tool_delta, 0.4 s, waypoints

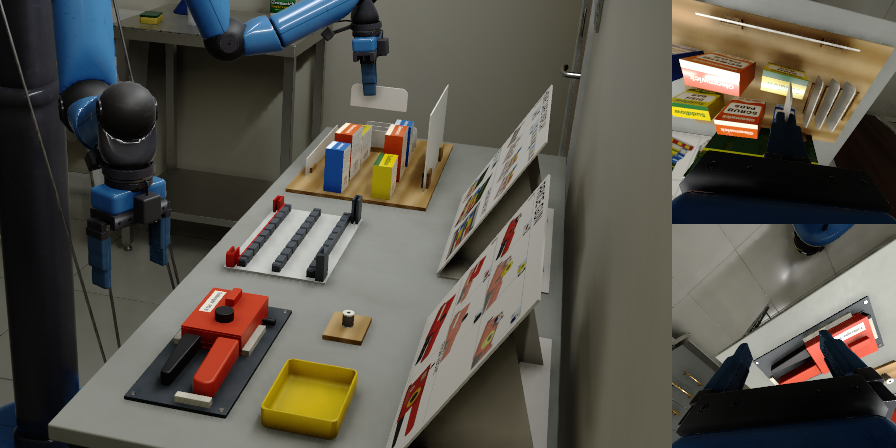R -252 557 1171, 0 100 -1, 59 0 81, 94. L 108 507 2062, 14 99 -3, 23 0 97, 2. Base. Camera 683, 2 38 93, 100 -6 0

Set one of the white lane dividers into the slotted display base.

L509352500501500500498 B500500500
